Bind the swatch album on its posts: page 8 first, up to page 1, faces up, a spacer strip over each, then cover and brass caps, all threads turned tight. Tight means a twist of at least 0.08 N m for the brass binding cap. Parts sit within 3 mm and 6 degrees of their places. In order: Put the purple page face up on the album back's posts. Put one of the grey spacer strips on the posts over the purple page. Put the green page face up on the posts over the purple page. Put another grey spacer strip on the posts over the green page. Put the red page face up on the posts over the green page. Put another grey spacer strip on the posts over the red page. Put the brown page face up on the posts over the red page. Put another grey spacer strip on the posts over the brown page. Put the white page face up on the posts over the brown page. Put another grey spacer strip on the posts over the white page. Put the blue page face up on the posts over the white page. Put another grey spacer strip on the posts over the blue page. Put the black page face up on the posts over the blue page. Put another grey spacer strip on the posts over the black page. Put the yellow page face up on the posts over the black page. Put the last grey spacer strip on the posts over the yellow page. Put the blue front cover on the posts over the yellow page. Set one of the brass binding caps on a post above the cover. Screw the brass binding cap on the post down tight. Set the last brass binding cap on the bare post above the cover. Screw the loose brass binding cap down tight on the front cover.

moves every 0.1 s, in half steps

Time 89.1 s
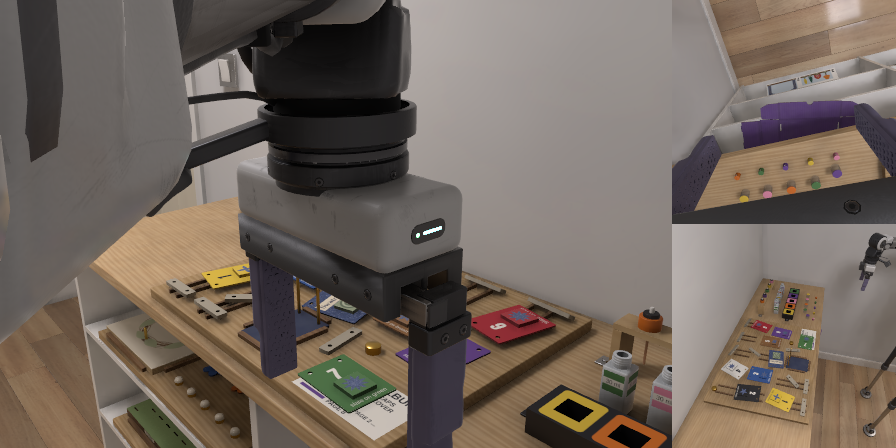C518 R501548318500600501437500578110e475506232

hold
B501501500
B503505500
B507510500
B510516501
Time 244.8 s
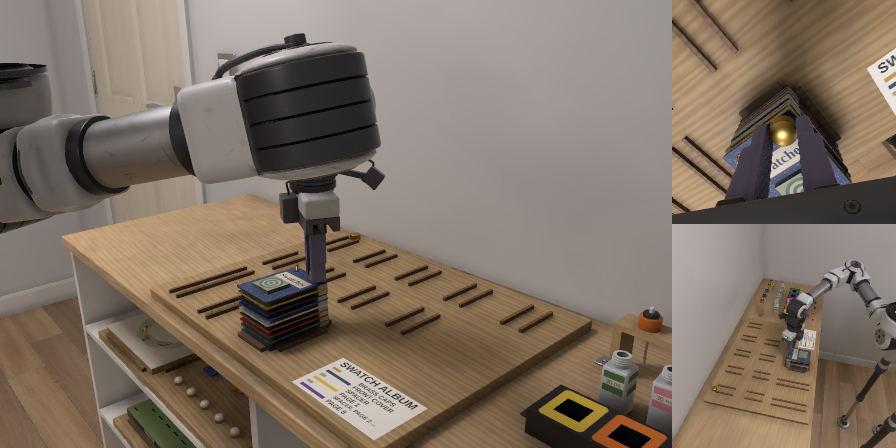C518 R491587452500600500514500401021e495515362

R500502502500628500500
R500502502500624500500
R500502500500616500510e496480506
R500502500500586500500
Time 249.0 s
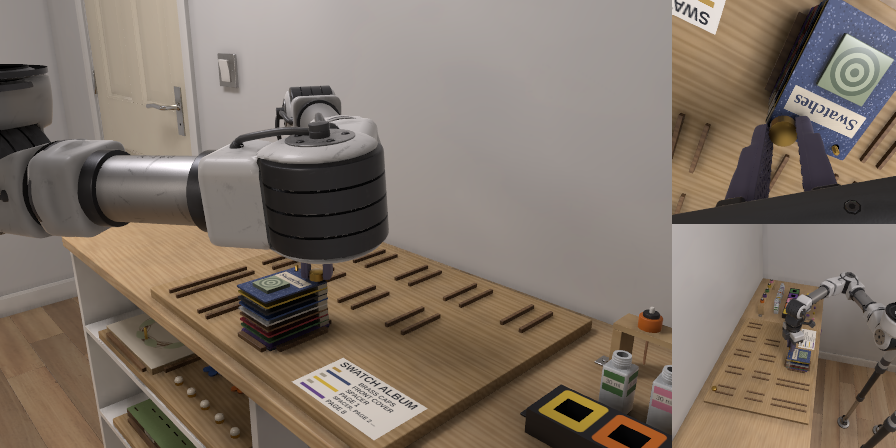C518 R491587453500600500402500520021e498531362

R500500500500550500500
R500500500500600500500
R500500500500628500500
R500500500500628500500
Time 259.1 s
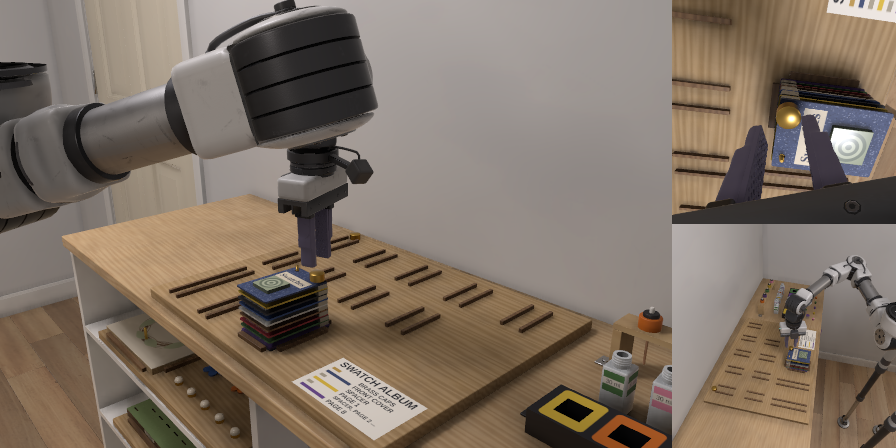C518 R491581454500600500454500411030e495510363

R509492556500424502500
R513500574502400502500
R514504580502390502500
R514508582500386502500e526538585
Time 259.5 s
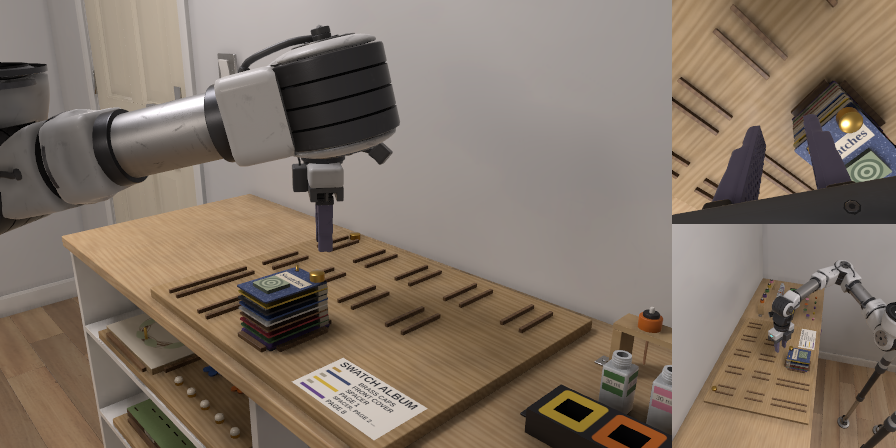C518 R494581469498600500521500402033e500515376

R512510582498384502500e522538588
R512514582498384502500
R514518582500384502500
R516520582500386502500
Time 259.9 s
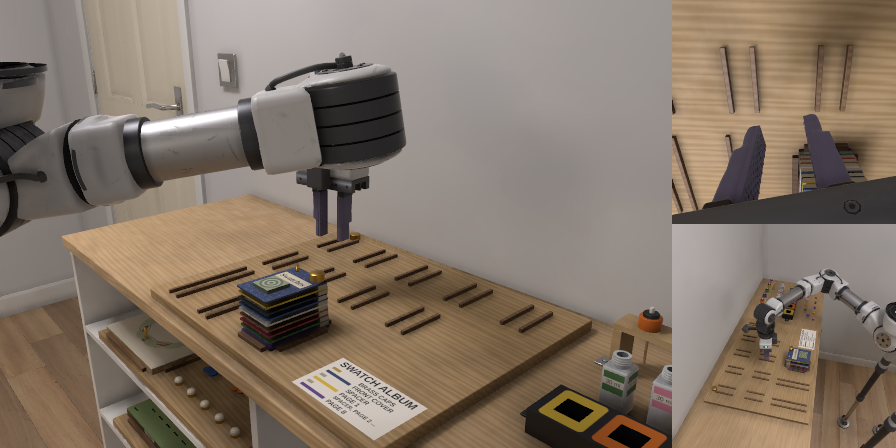C518 R496584486498600497585500447033e504521394

R516522582498386502500
R514522582498384500500
R514522582498384500500
R516522582500384498500
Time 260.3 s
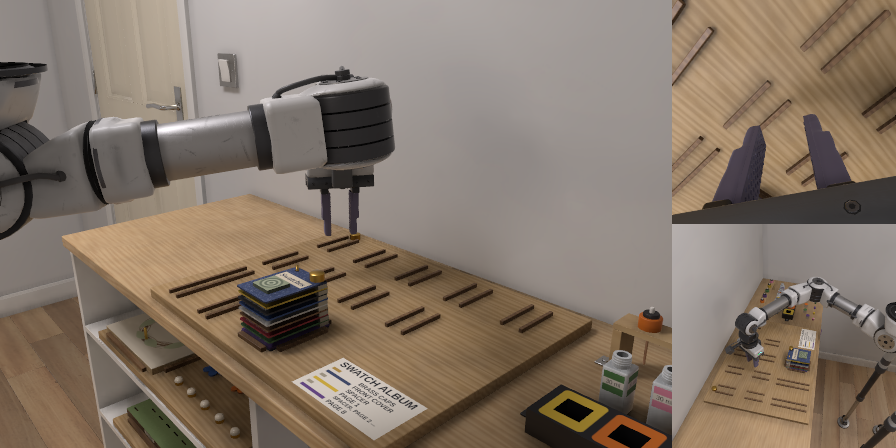C518 R499588502501600494597501524033e503526412

R516522582500384498500
R516524584498384498500
R516522586498384498500
R516522586500384498500
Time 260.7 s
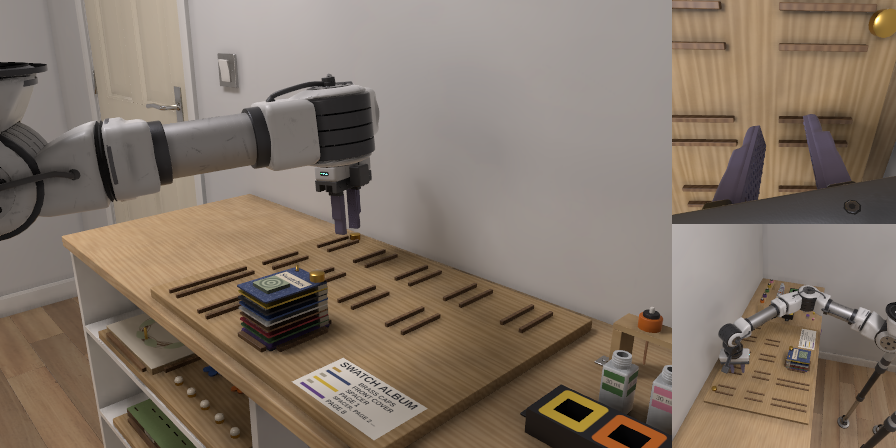C518 R502593519506600495550501586033e498529429

R516520584502384498500
R516518584502384496500
R516516584502386496500
R514512582502392496500
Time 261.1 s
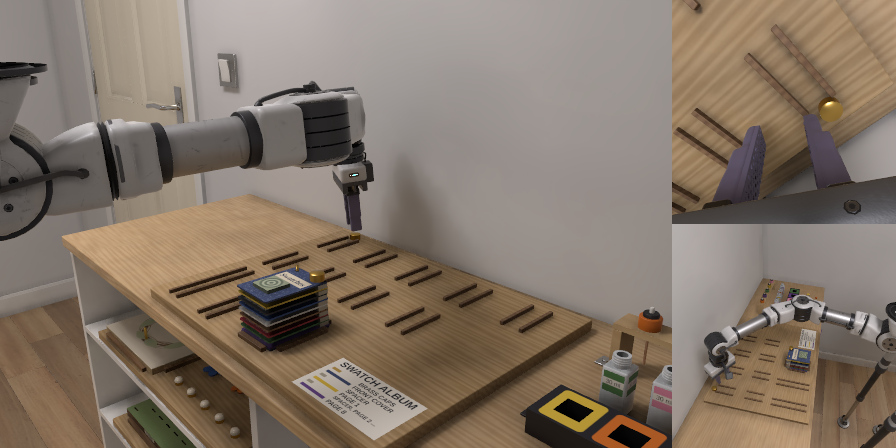C518 R505597536509600502474500596033e492532442

R513508572502404496500
R509502550502432498500
R505500528502462498500
R502498512502484500500
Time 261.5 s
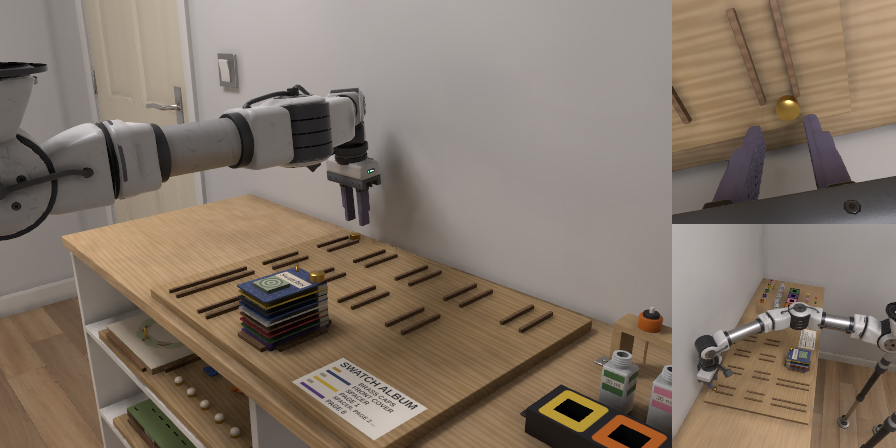C518 R507597545508599506437500577033e486534451

hold
hold
hold
R500512502498500500500
R498524504498500502500
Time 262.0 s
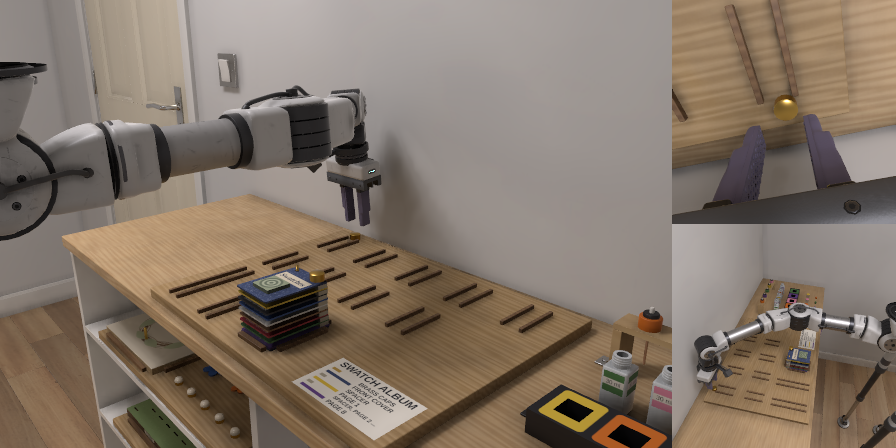C518 R507599545508600506436500577033e485535452

R496534504496500504500
R498534504
R500528502498500502500
R500518502500500502467
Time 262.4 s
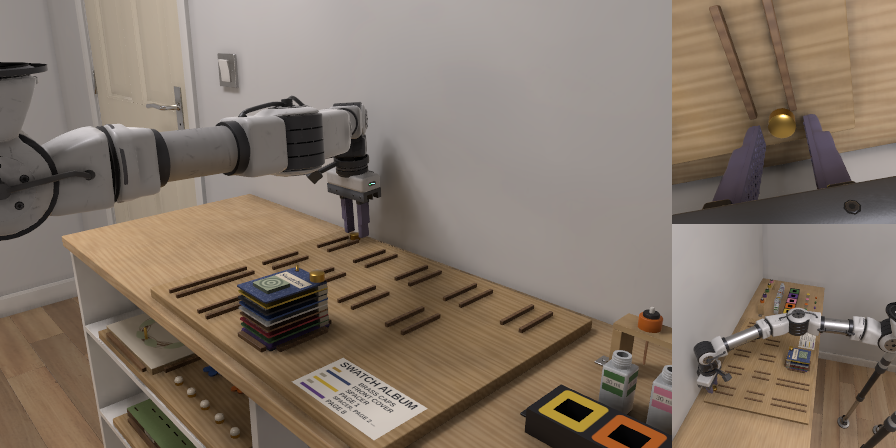C518 R506605546506600504436500577033e483538455

R500510500
hold
hold
hold
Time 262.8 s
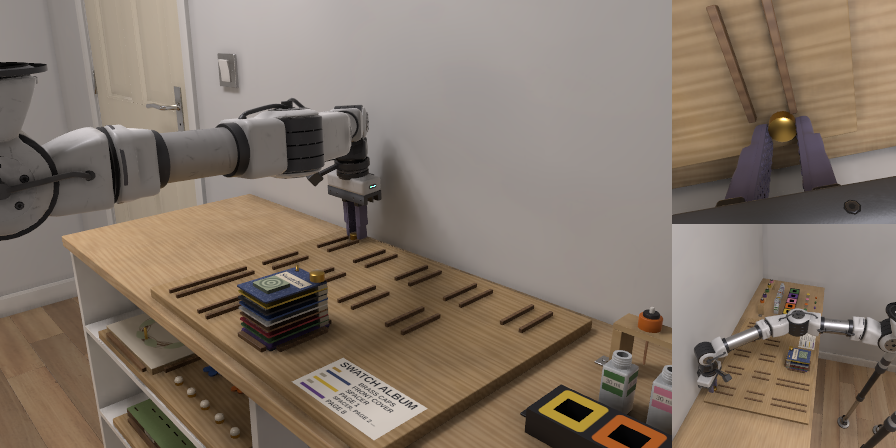C518 R506606546505600505436500577021e483539455

hold
R500496500
R500478498
R498450494
R491408470500494500500
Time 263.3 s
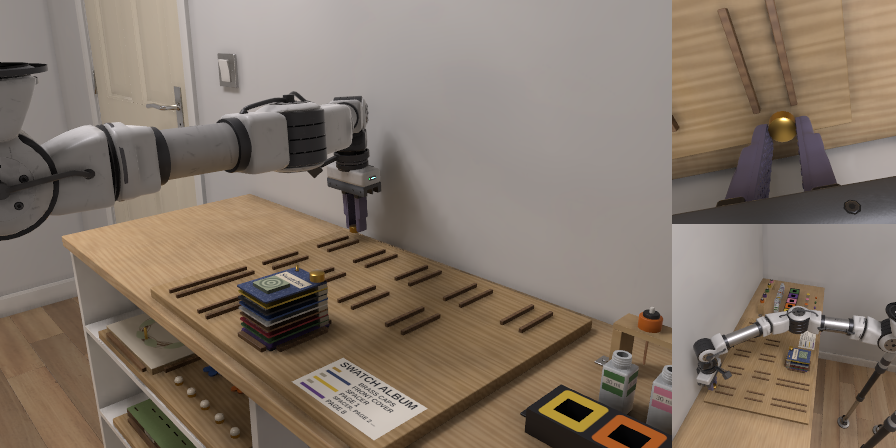C518 R506599545505600505436500577021e484537454

R483380440500488500500
R476384400500480500500
R468412371498474500500e569456363
R463452355498470500500e561474357
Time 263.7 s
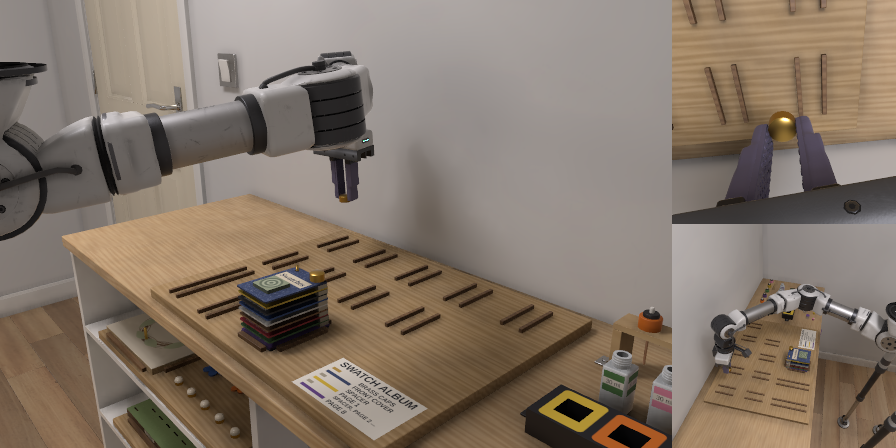C518 R501579525506600506425500566021e496525434

R461482351498468502500
R461500351498468502500
R461502351498468502500
R459500351498468502500
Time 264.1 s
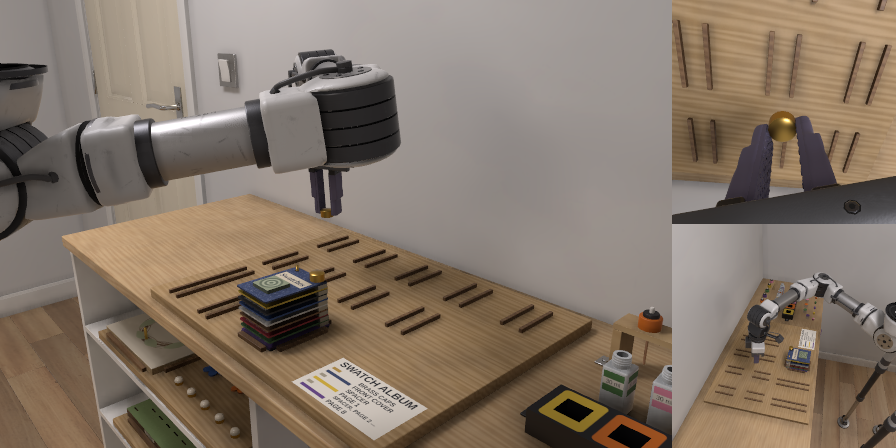C518 R493578495504600507412500548021e503523405

R459502353498468502500
R463512363498470502500
R466522379498474502500
R476526416498482502500
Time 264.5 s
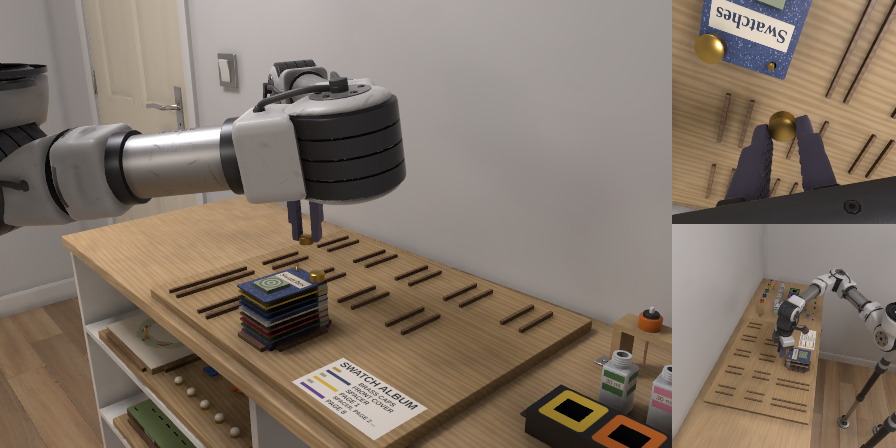C518 R486580470503600507405500531021e502525378

R487524450498490502500
R494516480
R498508494500498500500
hold
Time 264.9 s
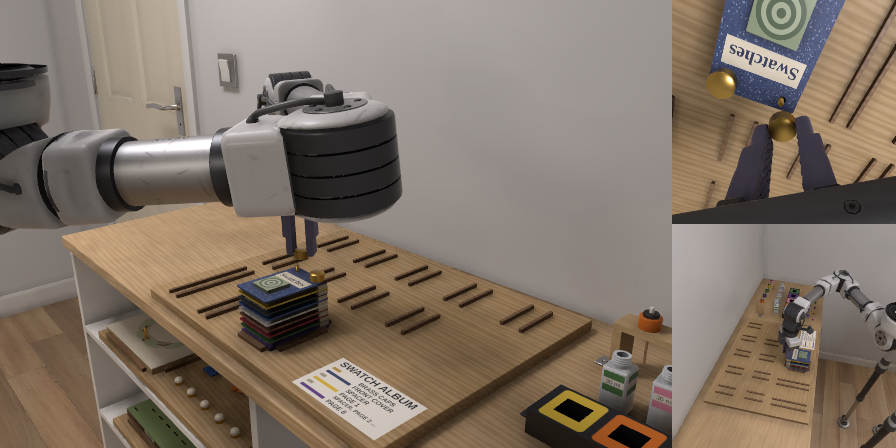C518 R485583465502600507404500528021e501527372

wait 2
R498500496
R496502492
R494502488
R496504488
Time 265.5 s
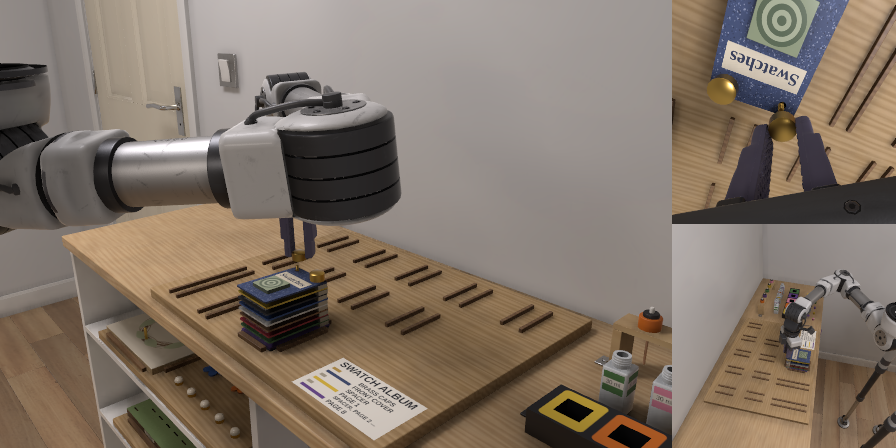C518 R484583464502600507404500528021e501527371

R496504490
R496506492
R498508496
R500510500
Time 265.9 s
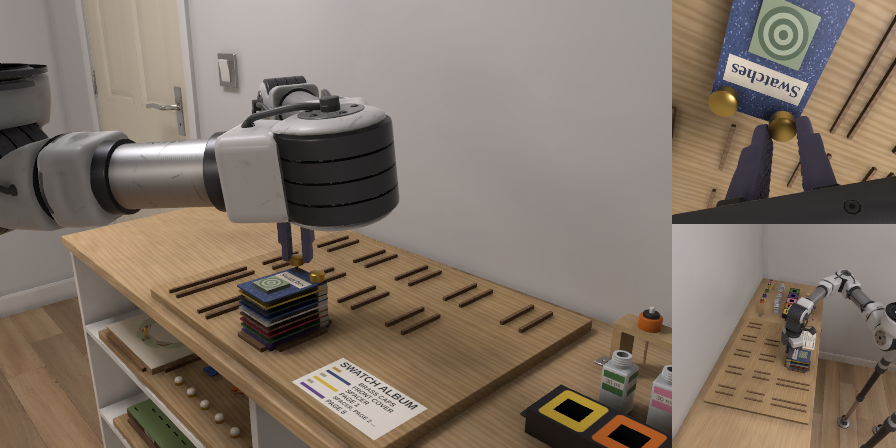C518 R484584462502600507404500528021e500527369

R500508502
R500506500
R500506500
R500506500
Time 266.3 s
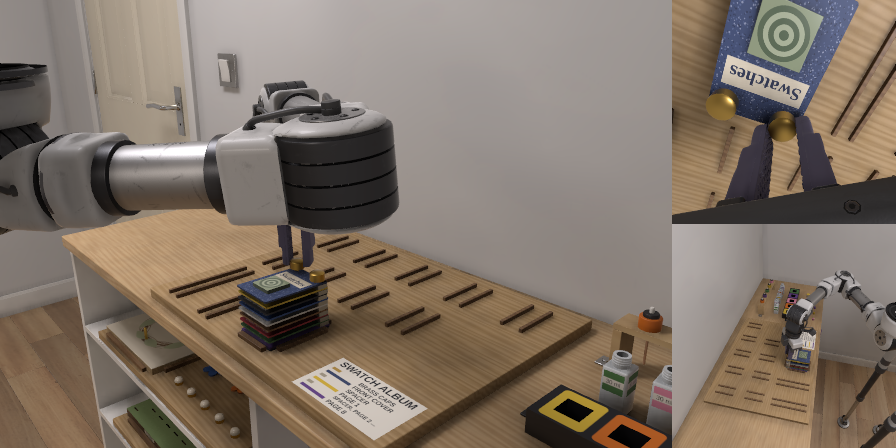C518 R484586463502600507404500528021e500528369

R498504500
hold
hold
R500500500
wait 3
R500500500500500500510
hold
hold
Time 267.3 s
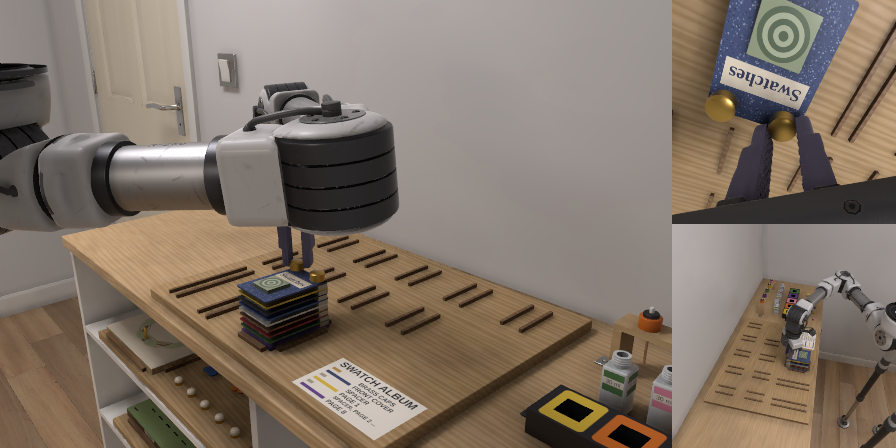C518 R484586463502600507404500528021e500528369

hold
hold
hold
hold
R498500496492494502500
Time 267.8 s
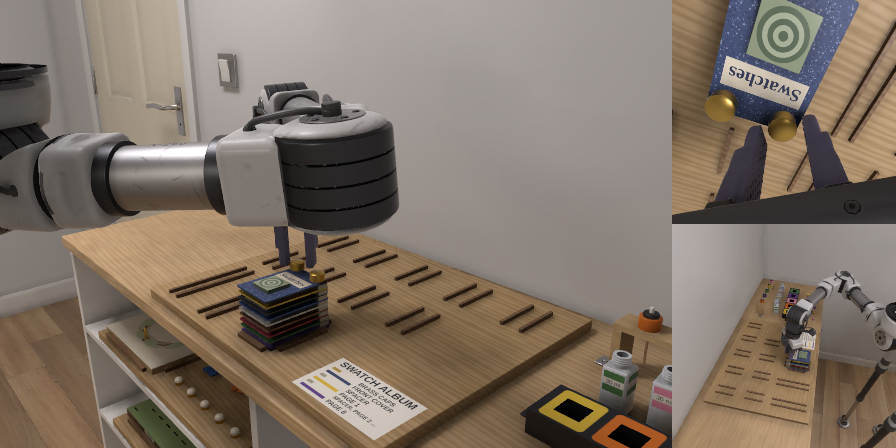C518 R484586462502600507404500527031e500528369

R498500492486486504469
R498500494488480502500
R500500496494480500500
R500500500500486500500
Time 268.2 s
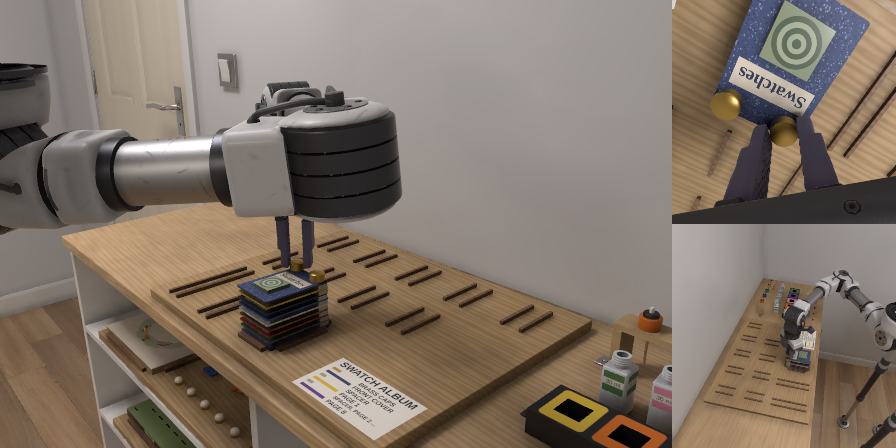C518 R483586461500600500401500515021e501527372

R500500500
hold
hold
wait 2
R500500500500550500500
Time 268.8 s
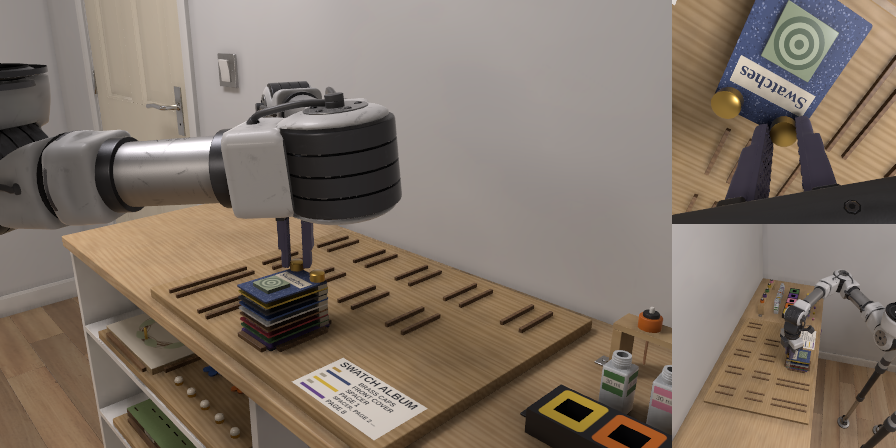C518 R483586461500600500401500515021e501527372

R500500500500600500500
R500500500500628500500
R500500500500628500500
R500500500500630500500
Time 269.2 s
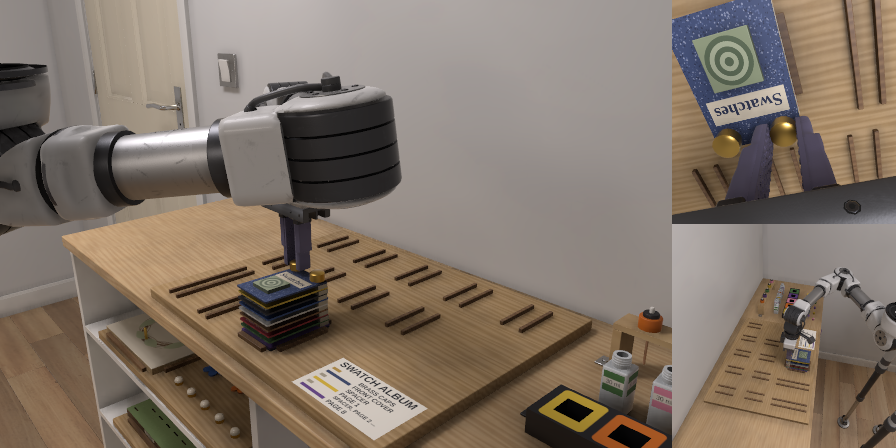C518 R483586461500600500447500585021e501524372

R500500500500630500500
R500500500500630500500
R500500500500628500500
R500500500500630500500
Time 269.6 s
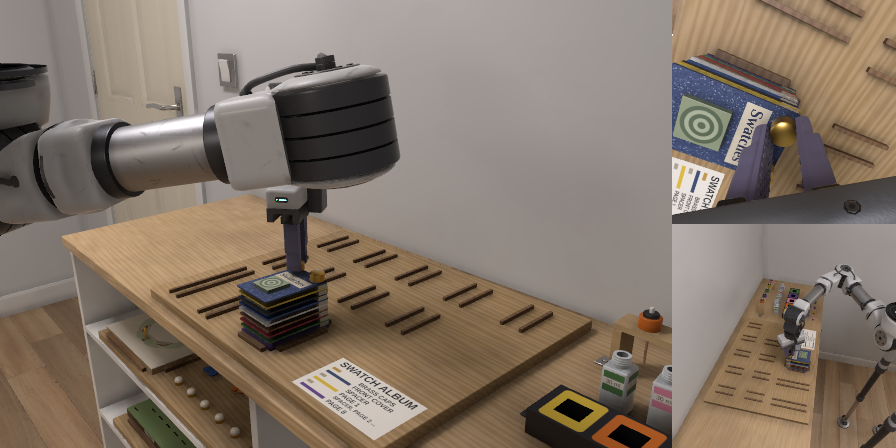C518 R483586461500600500533500594021e500520372

R500500500500630500500e498488498
R500500500500630500500
R500500500500628500500
R500502500500630498500
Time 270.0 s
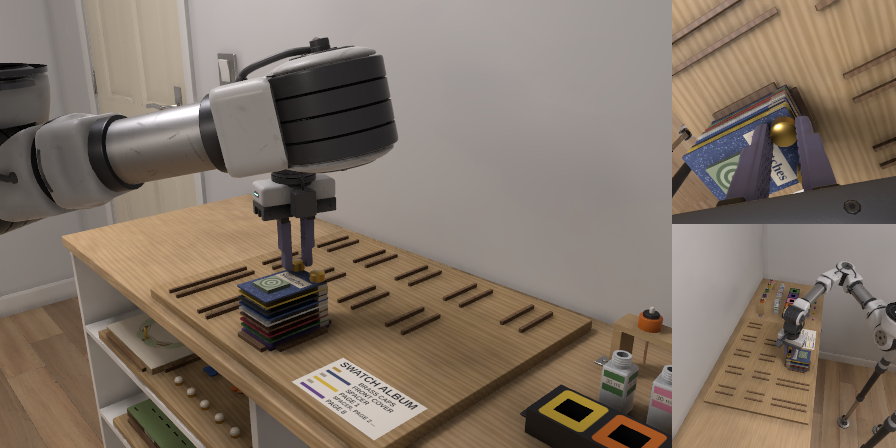C518 R483586461500600500594500533021e499517372

R500502500500630498500
R500502500500630500500
R500502500500628500500
R500502500500630500500
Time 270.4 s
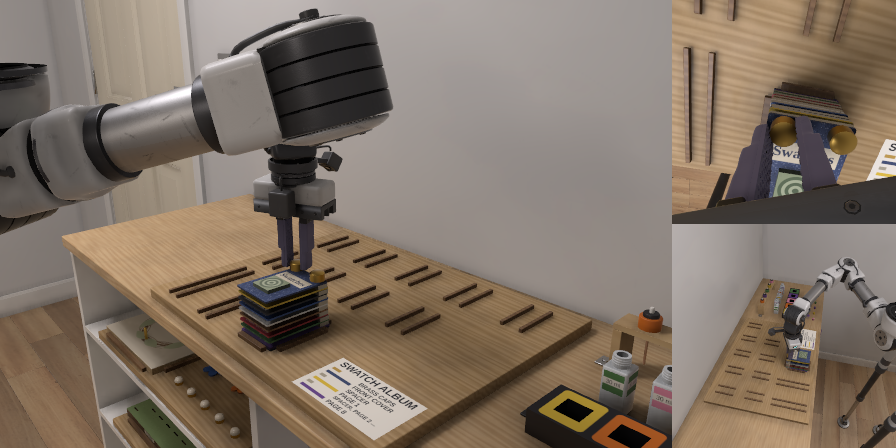C518 R483586461500600500585500447021e498511373

R500502500500630500500
R500502500498630500500e494476508
R500502500498628500500e502506502
R500502500498630500500e504512500
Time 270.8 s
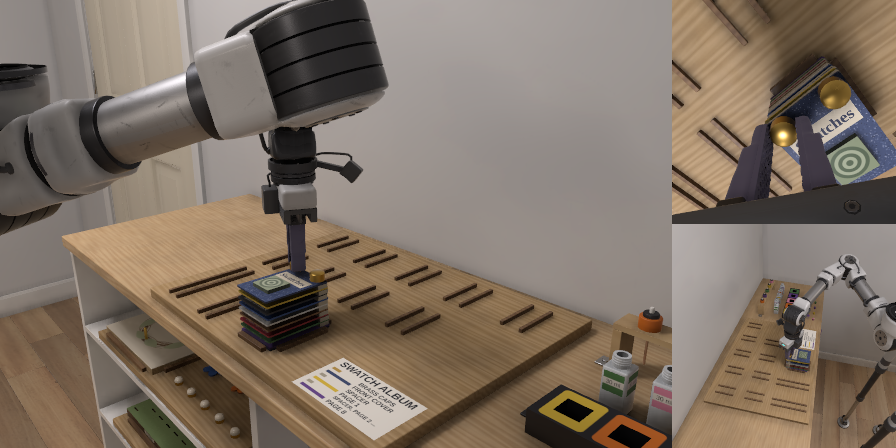C518 R483586461500600500511500401021e497508373

R500502500500630500500
R500502500498624498500e500494504
R500502500498614500511e504510500
R500502500500584500500
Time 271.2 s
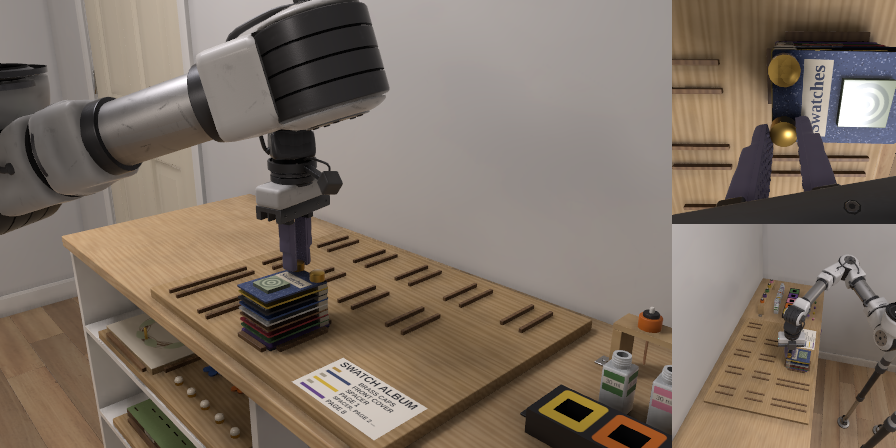C518 R483586462500600500434500425021e497508373

R500502500500552500500
R500502500498522500500
R500500500500508500500
hold
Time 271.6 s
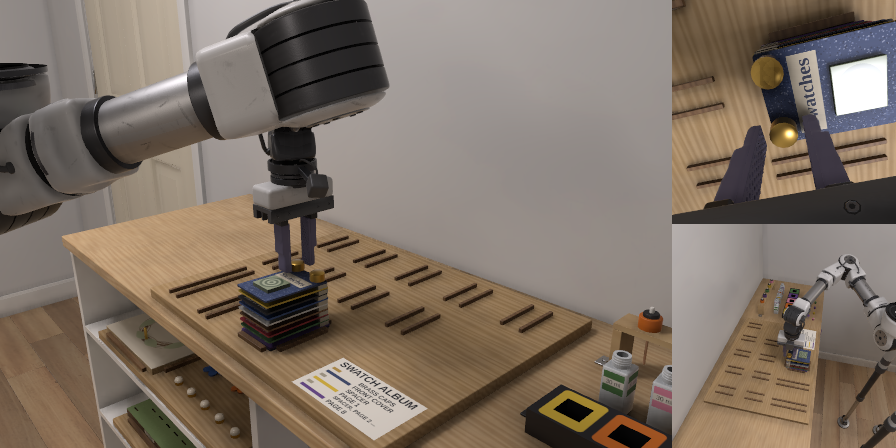C518 R483587461500600500423500436032e497508374

R500498500500500500500
hold
R500500500
hold
hold
